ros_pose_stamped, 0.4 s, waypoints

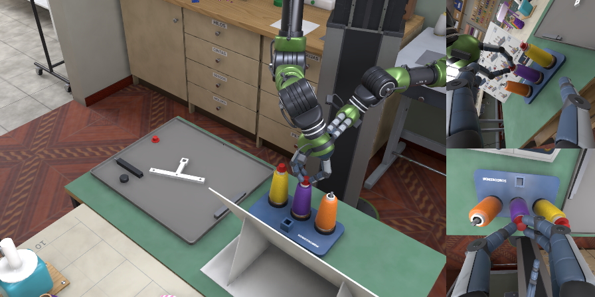R 516 -47 982, -1 -8 -100, -18 -98 8, 8, tips 0 -14 144, 12 11 146, -12 11 146. L 376 -33 999, 87 -41 -28, -42 -30 -86, 126, tips 0 75 145, 12 -74 147, -12 -74 147. Base. Camera 1405 45 1787, -73 -27 -63, -35 94 0
right_pose: {position: {x: 0.5161, y: -0.0471, z: 0.9819}, orientation: {x: 0.995, y: -0.092, z: -0.001, w: 0.040}}
right_gripper: {position: 0.0082}
right_thumb: {thumb_x: 0.0000, thumb_y: -0.0144, thumb_z: 0.1442}
right_index: {index_x: 0.0115, index_y: 0.0107, index_z: 0.1460}
right_middle: {middle_x: -0.0115, middle_y: 0.0110, middle_z: 0.1459}
left_pose: {position: {x: 0.3760, y: -0.0325, z: 0.9986}, orientation: {x: -0.574, y: 0.559, z: -0.565, w: 0.197}}
left_gripper: {position: 0.1261}
left_thumb: {thumb_x: 0.0000, thumb_y: 0.0752, thumb_z: 0.1454}
left_index: {index_x: 0.0115, index_y: -0.0740, index_z: 0.1466}
left_middle: {middle_x: -0.0115, middle_y: -0.0740, middle_z: 0.1466}
base: {forward: 0.0000, left: 0.0000, turn_left: 0.000}

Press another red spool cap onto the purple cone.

right_pose: {position: {x: 0.5145, y: -0.0524, z: 1.0135}, orientation: {x: 0.995, y: -0.097, z: -0.002, w: 0.040}}
right_gripper: {position: 0.0222}
right_thumb: {thumb_x: 0.0000, thumb_y: -0.0216, thumb_z: 0.1442}
right_index: {index_x: 0.0115, index_y: 0.0209, index_z: 0.1460}
right_middle: {middle_x: -0.0115, middle_y: 0.0204, middle_z: 0.1458}
left_pose: {position: {x: 0.3759, y: -0.0325, z: 0.9984}, orientation: {x: -0.574, y: 0.559, z: -0.565, w: 0.197}}
left_index: {index_x: 0.0115, index_y: -0.0741, index_z: 0.1465}
left_middle: {middle_x: -0.0115, middle_y: -0.0741, middle_z: 0.1465}
